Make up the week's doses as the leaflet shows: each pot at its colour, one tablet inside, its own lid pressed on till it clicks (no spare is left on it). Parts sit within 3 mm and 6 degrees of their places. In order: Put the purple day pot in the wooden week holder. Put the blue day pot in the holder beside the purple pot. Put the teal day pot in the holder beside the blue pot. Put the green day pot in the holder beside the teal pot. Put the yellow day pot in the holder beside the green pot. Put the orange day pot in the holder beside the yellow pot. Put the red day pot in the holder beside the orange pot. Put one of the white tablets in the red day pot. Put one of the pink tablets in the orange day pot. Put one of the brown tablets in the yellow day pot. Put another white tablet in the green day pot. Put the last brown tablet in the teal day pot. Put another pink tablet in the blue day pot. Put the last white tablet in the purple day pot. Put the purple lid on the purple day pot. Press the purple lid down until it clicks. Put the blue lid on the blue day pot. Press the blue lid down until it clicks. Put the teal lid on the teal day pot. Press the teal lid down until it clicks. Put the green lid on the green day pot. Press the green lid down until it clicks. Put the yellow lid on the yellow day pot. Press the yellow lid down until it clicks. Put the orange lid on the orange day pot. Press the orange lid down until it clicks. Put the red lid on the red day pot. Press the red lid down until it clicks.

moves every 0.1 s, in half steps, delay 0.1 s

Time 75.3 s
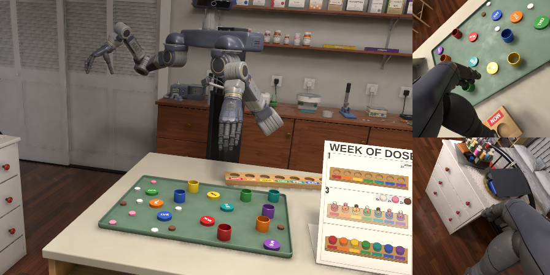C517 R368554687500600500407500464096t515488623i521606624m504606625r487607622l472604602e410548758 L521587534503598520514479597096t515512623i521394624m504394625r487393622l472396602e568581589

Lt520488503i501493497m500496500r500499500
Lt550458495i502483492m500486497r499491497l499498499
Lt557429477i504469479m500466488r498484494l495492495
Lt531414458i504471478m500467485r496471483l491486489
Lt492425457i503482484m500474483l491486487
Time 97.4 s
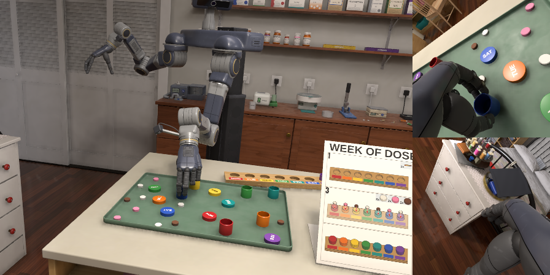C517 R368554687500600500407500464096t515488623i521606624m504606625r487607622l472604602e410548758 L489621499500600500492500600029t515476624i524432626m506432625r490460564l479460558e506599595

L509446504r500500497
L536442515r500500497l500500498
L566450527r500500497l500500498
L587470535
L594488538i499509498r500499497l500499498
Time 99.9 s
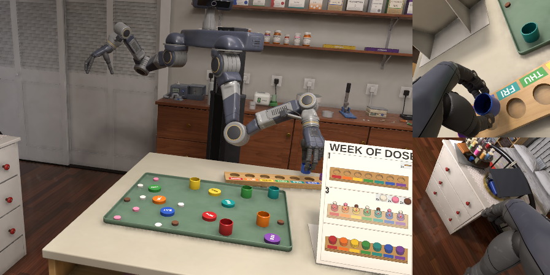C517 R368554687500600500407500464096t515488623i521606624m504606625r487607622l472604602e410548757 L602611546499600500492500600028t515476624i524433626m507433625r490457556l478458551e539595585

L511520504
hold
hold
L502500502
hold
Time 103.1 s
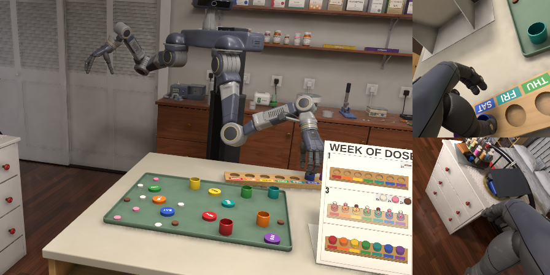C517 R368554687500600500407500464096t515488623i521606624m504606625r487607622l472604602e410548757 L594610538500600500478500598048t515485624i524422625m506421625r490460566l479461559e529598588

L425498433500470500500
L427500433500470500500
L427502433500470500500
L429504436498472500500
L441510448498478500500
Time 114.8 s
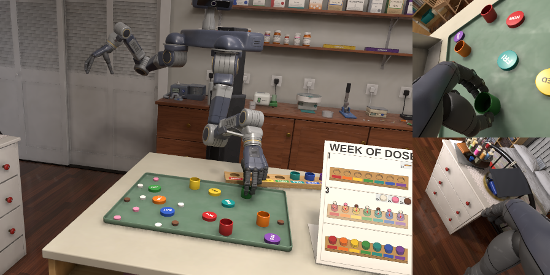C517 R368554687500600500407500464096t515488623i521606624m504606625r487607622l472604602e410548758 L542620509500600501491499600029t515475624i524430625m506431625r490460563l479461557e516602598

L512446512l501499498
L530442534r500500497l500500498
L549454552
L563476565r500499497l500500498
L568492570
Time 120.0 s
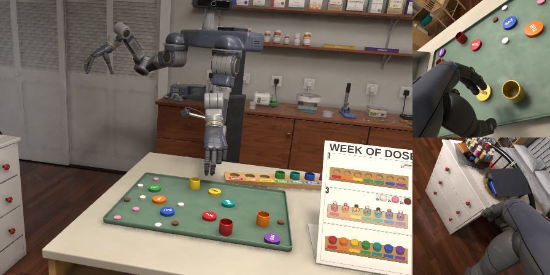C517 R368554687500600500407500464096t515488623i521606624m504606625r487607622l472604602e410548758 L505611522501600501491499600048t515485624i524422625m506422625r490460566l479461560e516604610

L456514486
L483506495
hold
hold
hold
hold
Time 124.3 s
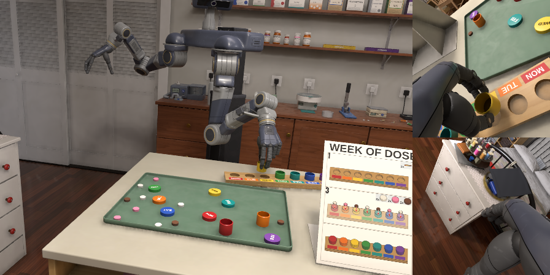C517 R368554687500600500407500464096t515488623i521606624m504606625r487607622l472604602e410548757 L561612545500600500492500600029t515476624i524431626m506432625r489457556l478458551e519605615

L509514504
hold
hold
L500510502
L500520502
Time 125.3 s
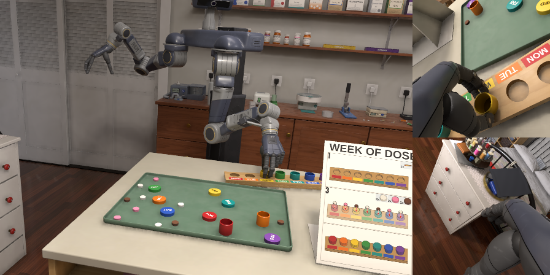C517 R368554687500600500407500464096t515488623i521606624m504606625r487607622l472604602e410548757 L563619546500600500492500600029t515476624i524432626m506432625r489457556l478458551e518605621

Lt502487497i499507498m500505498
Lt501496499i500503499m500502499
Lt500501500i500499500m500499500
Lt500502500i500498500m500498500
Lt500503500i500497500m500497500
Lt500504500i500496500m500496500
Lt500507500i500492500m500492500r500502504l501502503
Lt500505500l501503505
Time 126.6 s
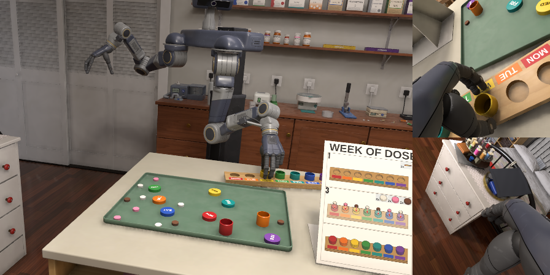C517 R368554687500600500407500464096t515488623i521606624m504606625r487607622l472604602e410548757 L562617545500600500492500600048t515485624i524421626m506422625r490459564l478461559e518605618

L493456442
L487474410r500501501
L481488395
L482496393
L482498393
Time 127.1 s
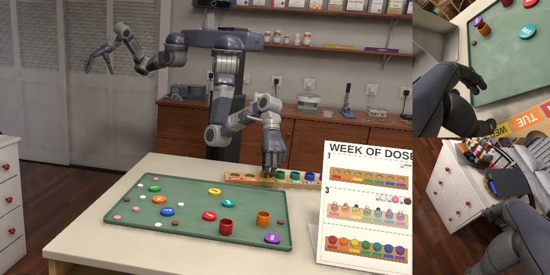C517 R368554687500600500407500464096t515488623i521606624m504606625r487607622l472604602e410548757 L558610521500600501492499600048t515485624i524421626m506422625r490460566l479461560e519601596

L482498393
L482500393
L482500393
L482500393
L484500393
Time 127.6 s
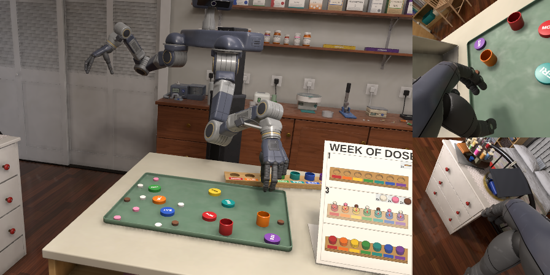C517 R368554687500600500407500464096t515488623i521606624m504606625r487607622l472604602e410548758 L553610492500600501492499600048t515485624i524421626m506422625r490460566l479461560e518592577

L484500393
L483504397
L485510416
L491516441
L495512471
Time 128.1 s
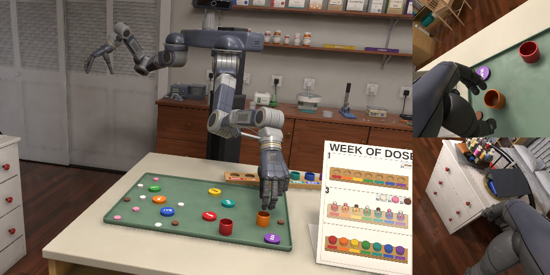C517 R368554686500600500407500464096t515488623i521606624m504606625r487607622l472604602e410548758 L549612467500600501492499600048t515485624i524421626m506422625r490460566l479461560e521579562

hold
L502500500
hold
hold
hold
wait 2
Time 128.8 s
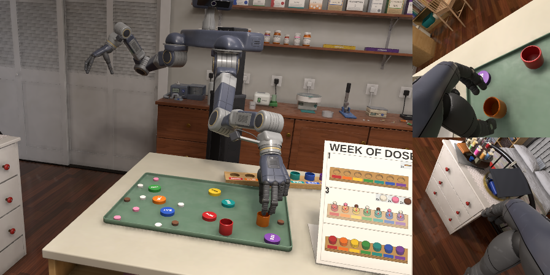C517 R368554686500600500407500464096t515488623i521606624m504606625r487607622l472604602e410548758 L548613466500600500492500600048t515485624i524421626m506422625r490460566l479461560e521578562

L501500504
hold
hold
hold
L500516500
L502534498
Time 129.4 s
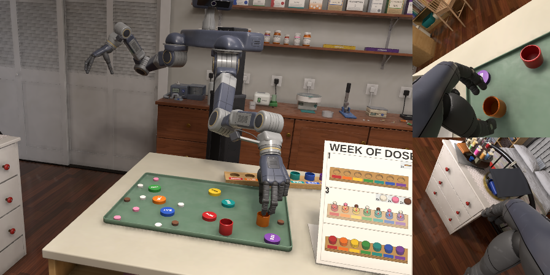C517 R368554687500600500407500464096t515488623i521606624m504606625r487607622l472604602e410548758 L548614466500600500492500600048t515485624i524421626m506422625r490460566l479461560e521579562

L502536498
L502524500
L500512500
hold
L502498502
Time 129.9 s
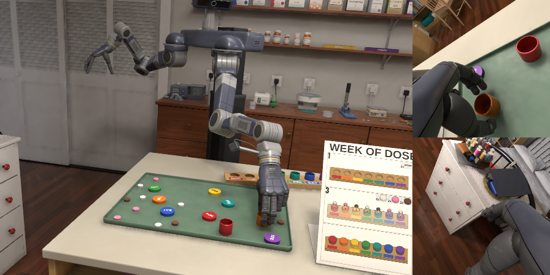C517 R368554686500600500407500464096t515488623i521606624m504606625r487607622l472604602e410548758 L549620465500600500492500600048t515485624i524421626m506422625r490460566l479461560e522580563

hold
Lt500496500i500504500m500504500
Lt500495500i500505500
Lt500495500i500505500m500504500
Lt500496500i500506500m500504500
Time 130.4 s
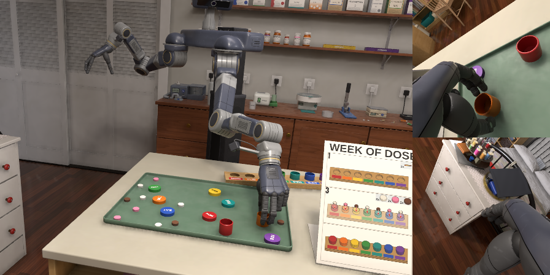C517 R368554686500600500407500464096t515488623i521606624m504606625r487607622l472604602e410548758 L549620465500600500492500600040t515481624i524426626m506426625r490460566l479461560e522580563

Lt500496500i500506500m500504500
Lt500496500i500506500m500504500
Lt500496500i500506500m500504500
Lt500501500i500501500m500504501
Lm500504500
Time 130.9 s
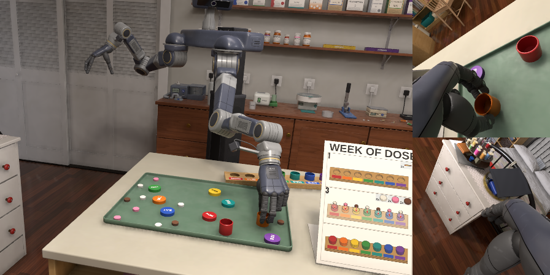C517 R368554687500600500407500464096t515488623i521606624m504606625r487607622l472604602e410548758 L549620465500600500492500600032t515478625i524432626m506432625r490460566l479461560e522580563

Lt501495499i499504499m500500499
Lt501487497i499508498m500502498r500499498l500499498
Lt501487498m500502499r500500497l501500497
L500494502t501487498i499508498m500504499r500500497l501499497
L500470502t501487498m500505499r500500497l501499497
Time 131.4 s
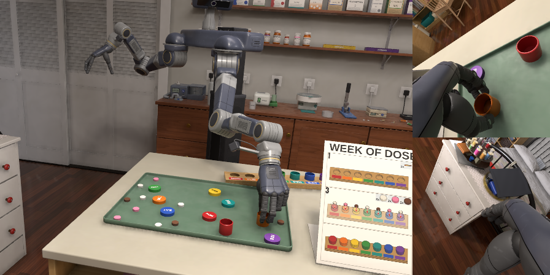C517 R368554686500600500407500464096t515488623i521606624m504606625r487607622l472604602e410548758 L549620465500600500492500600029t515477624i524433626m506432625r490460563l479461557e522580563

L500446508t501487497r500500497
L501440537i499509498r500500497l500500498
L501448571t501486497m500505498r500499497l500500498
L502468594t502485497m500506498l500500498
L501488604t502484496i498510497r500499497l500499498
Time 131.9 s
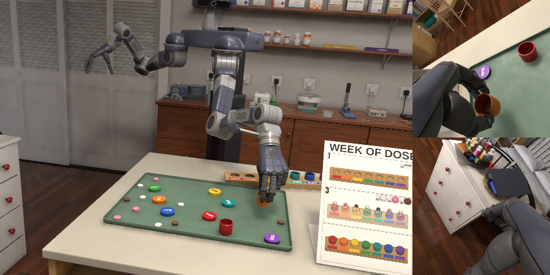C517 R368554687500600500407500464096t515488623i521606624m504606625r487607622l472604602e410548758 L549607478500600499492501600029t514477624i525433626m506432625r490459559l479460553e518586569

L502498608t502482496i498511497m499507498l500499498
L502500608r500499498
L502502608l500499499
L502502608r500498499
L502502608
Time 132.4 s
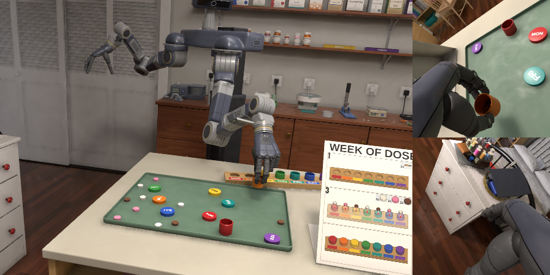C517 R368554687500600500407500464096t515488623i521606624m504606625r487607622l472604602e410548758 L549607507500600499492501600028t515476624i525433626m506433625r490457556l478458551e516598588

L502500608
L502502608
L502504606
L503510602
L503518592
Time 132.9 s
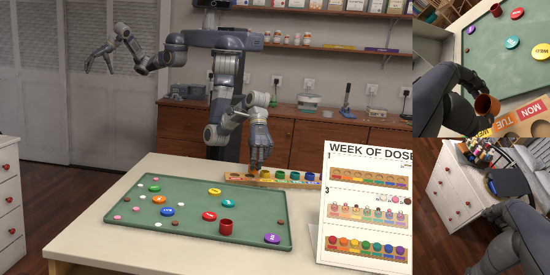C517 R368554687500600500407500464096t515488623i521606624m504606625r487607622l472604602e410548757 L548608536501600499492501600028t515476624i525433626m506433625r490457556l478458551e518605613

L502530565
L503534537
L503522515
hold
L502502500
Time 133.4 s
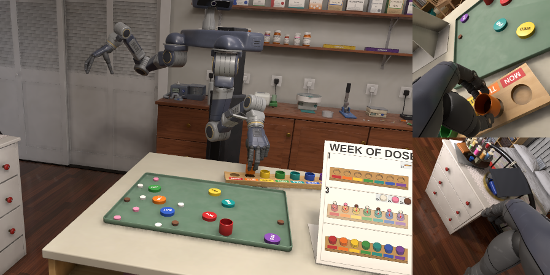C517 R368554687500600500407500464096t515488623i521606624m504606625r487607622l472604602e410548757 L548614545500600500492500600028t515476624i525433626m506433625r490457556l478458551e519605628

L502502500
hold
hold
hold
L502500498
hold
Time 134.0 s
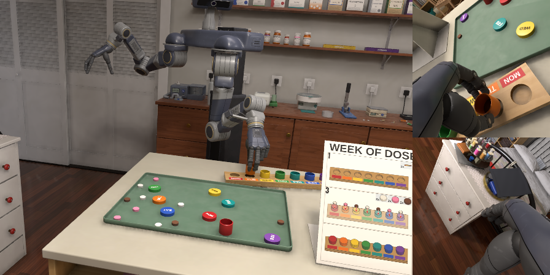C517 R368554687500600500407500464096t515488623i521606624m504606625r487607622l472604602e410548757 L548614545500600500492500600028t515476624i525433626m506433625r490457556l478458551e519605628

hold
hold
L504508501
L504514501
L502518500
L502518500
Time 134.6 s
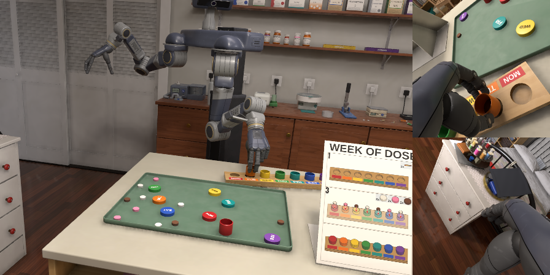C517 R368554687500600500407500464096t515488623i521606624m504606625r487607622l472604602e410548757 L549616545500600500492500600028t515476624i525433626m506433625r490457556l478458551e520604630

L502516502
L502514500
hold
hold
hold
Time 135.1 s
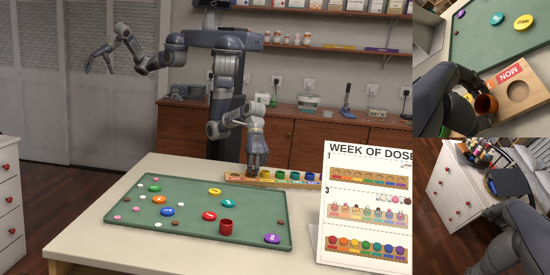C517 R368554687500600500407500464096t515488623i521606624m504606625r487607622l472604602e410548757 L549619545500600500492500600028t515476624i525433626m506433625r490457556l478458551e520604632

Lt501487497i498508498m501505498
Lt500495499i499503499m500502499
Lt500501500i500499500m500499500
Lt500502500i500498500m499498500
Lt500503500i500497500m500497500
Lt500504500i500496500m500496500
Lt500507500i500490500m500492500r500502504l501502502
Lt501505500i500492500m500493500r500501503l500501503
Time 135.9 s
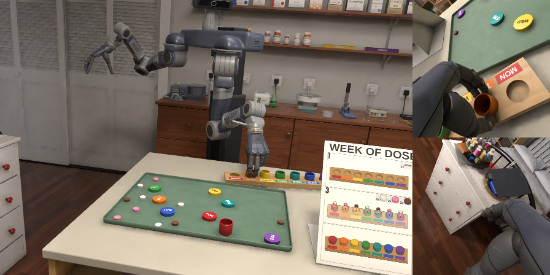C517 R368554687500600500407500464096t515488623i521606624m504606625r487607622l472604602e410548757 L549619545500600500492500600041t514483624i524426626m506427625r490457557l478459551e520604632

Lr500502506l501502506
Lm501498500r500501504l500501504
L500496500r500500504l500500502
L500474492r500500502l500500502
L496452477t500499500r500500502l501501502
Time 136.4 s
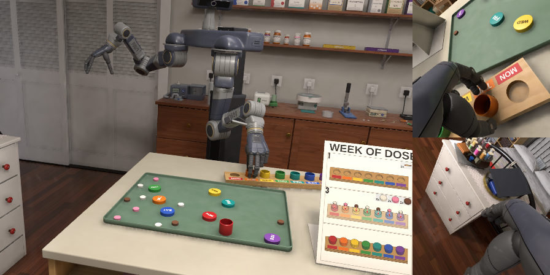C517 R368554687500600500407500464096t515488623i521606624m504606625r487607622l472604602e410548757 L548617544500600500492500600049t515485624i524421626m507422625r490459563l478460557e520604630

L488456447r500500502l501501502
L479474419r500500502
L474488403r500501501l500500501
L474496401r500501501
L474498401
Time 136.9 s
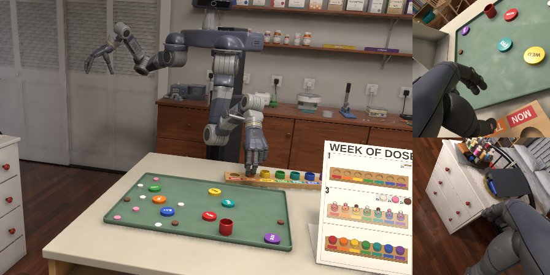C517 R368554687500600500407500464096t515488623i521606624m504606625r487607622l472604602e410548757 L542610523500600501492499600048t515485624i524421626m507422625r490460566l479461559e516604605

L476498404
L474500403
L474500401
L474500401
L474500401
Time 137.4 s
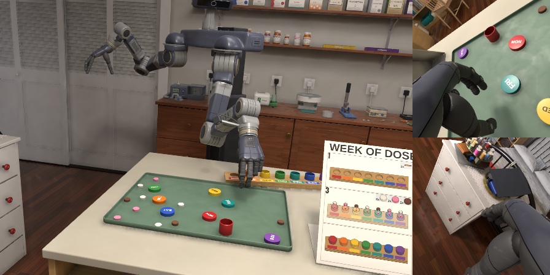C517 R368554687500600500407500464096t515488623i521606624m504606625r487607622l472604602e410548758 L535610496500600501492499600048t515485624i524421626m507422625r490460566l479461560e513596585

L474500403
L476498404
L476500402
L474500401
L476502404
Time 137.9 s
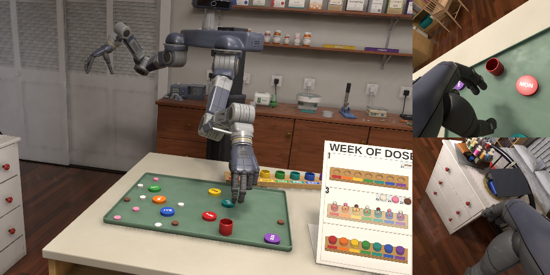C517 R368554687500600500407500464096t515488623i521606624m504606625r487607622l472604602e410548758 L527610469500600501492499600048t515485624i524421626m507422625r490460566l479461560e511582566

L477504408
L482510425
L486514446
L495512475
hold
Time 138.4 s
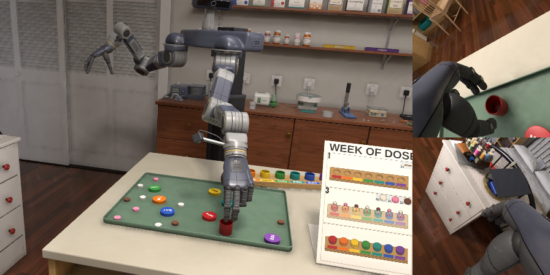C517 R368554686500600500407500464096t515488623i521606624m504606625r487607622l472604602e410548758 L522613451500600501492499600048t515485624i524421626m507422625r490460566l479461560e515567554

L502502502
hold
hold
hold
hold
hold
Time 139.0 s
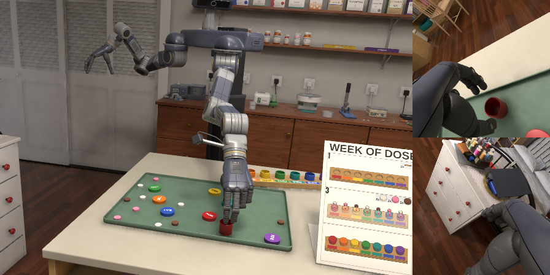C517 R368554686500600500407500464096t515488623i521606624m504606625r487607622l472604602e410548758 L522613451500600500492500600048t515485624i524421626m507422625r490460566l479461560e515568554

L501498504
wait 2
L500498502
hold
L500508502
L500526502
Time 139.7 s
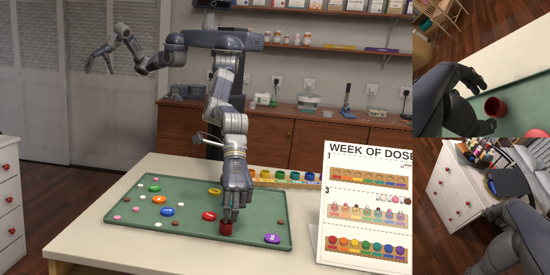C517 R368554687500600500407500464096t515488623i521606624m504606625r487607622l472604602e410548758 L522614451500600500492500600048t515485624i524421626m507422625r490460566l479461560e514568555

L502536500
L502530500
L502518500
hold
hold
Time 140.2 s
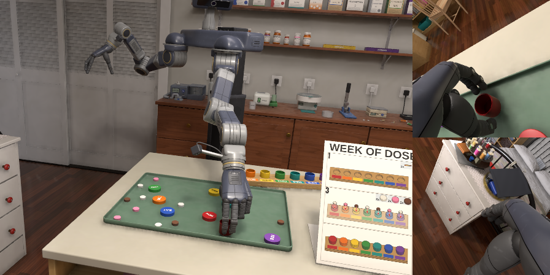C517 R368554686500600500407500464096t515488623i521606624m504606625r487607622l472604602e410548758 L522621451500600500492500600048t515485624i524421626m507422625r490460566l479461560e516568555

hold
L499498504
hold
hold
Lt500495500i499506500m500505500
hold
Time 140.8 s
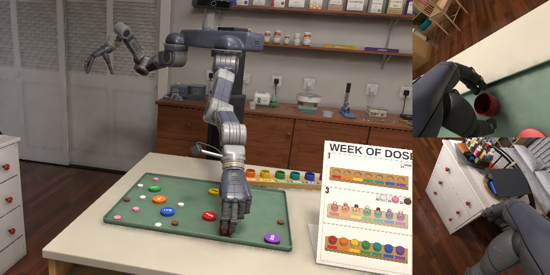C517 R368554686500600500407500464096t515488623i521606624m504606625r487607622l472604602e410548758 L522620451500600500492500600048t515484624i524422626m507422625r490460566l479461560e515569555

Lt500495500i500506500m500505500
Lt500496500i500506500m500505500
Lt500496500i500506500m500504500
Lt500496500i500506500m500505500
Lt499500500i500502500m500504501
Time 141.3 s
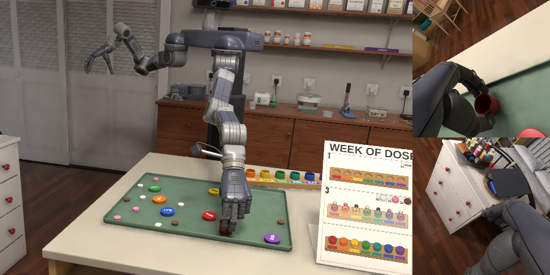C517 R368554687500600500407500464096t515488623i521606624m504606625r487607622l472604602e410548758 L522620451500600500492500600032t515478625i524431626m507430625r490460566l479461560e515569555

Lm500505500
Lt500494499i500505499m500501499
Lt501486497i499508498m500503498r500500498l500499498
Lt502484497r500500497l501500497
Lt502486497m499504498l501499497
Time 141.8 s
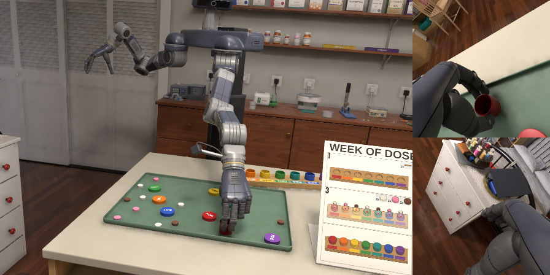C517 R368554686500600500407500464096t515488623i521606624m504606625r487607622l472604602e410548758 L522620451500600500492500600029t514477624i524433626m507432625r490460565l478461558e515569555

L502482502t502486497i499508498m499505498r500500497l501499497
L502456502t502486497i499509498m500506498r500500497
L503442519r500500497l500500498
L507446550t502485497r500500497l500500498
L509460579t502483496i498510497l500500498
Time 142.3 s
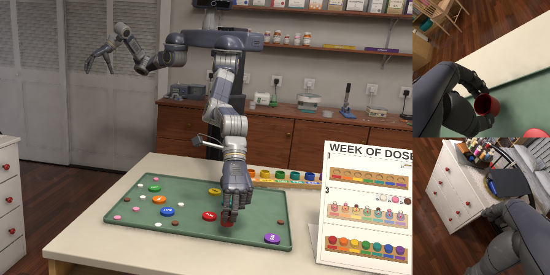C517 R368554686500600500407500464096t515488623i521606624m504606625r487607622l472604602e410548758 L523611454500600500492500600029t515477624i524433626m507433625r491460560l479460554e513573558

L514478596t503481496i498511497m499507498r500499497l500499498
L514492607l500499498
L516500611
L516502611r499499499l500499499
L516502609
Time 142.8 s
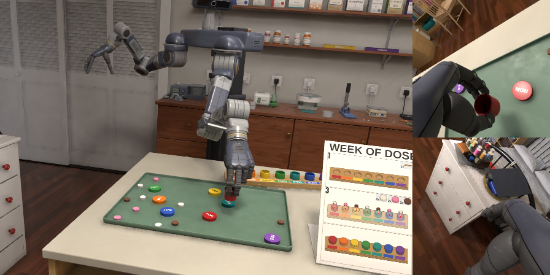C517 R368554687500600500407500464096t515488623i521606624m504606625r487607622l472604602e410548758 L526607481500600499492501600028t515476625i524433626m506433625r491459557l479459551e510591577

L516500609
L516500611t502482495r500498499
L516502611
L516502609
L516502609
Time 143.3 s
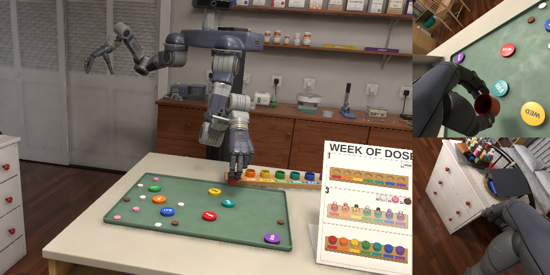C517 R368554687500600500407500464096t515488623i521606624m504606625r487607622l472604602e410548758 L530607510500600499492501600028t515476625i524433626m506433625r490457556l478458551e513602599

L516502609
L516504607
L517512603
L515522590
L511532561
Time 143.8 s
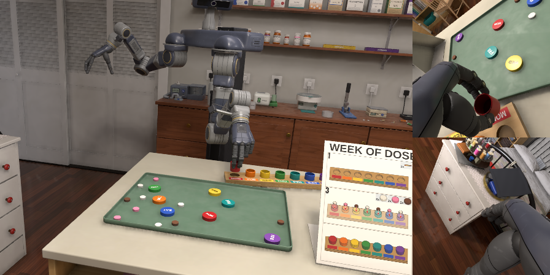C517 R368554687500600500407500464096t515488623i521606624m504606625r487607622l472604602e410548757 L534609539500600499492501600028t515476624i524433626m506433625r490457556l478458551e521605627

L506532532
L502520513
hold
hold
hold
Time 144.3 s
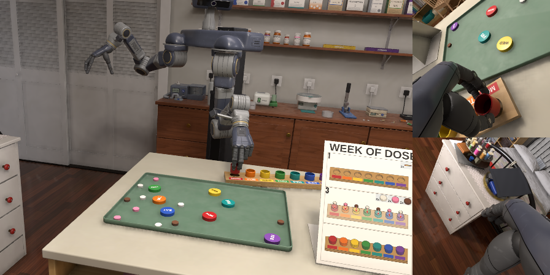C517 R368554687500600500407500464096t515488623i521606624m504606625r487607622l472604602e410548757 L534614545500600500492500600028t515476624i524433626m506433625r490457556l478458551e524603636

L504500501
hold
L504506499
L505512497
L502516498
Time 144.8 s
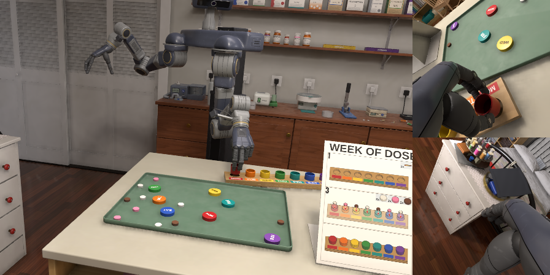C517 R368554687500600500407500464096t515488623i521606624m504606625r487607622l472604602e410548757 L535615545500600500492500600028t515476624i524433626m506433625r490457556l478458551e524603636

L502518500
L502518500
L504516501
L504512501t500482495m501506498
hold
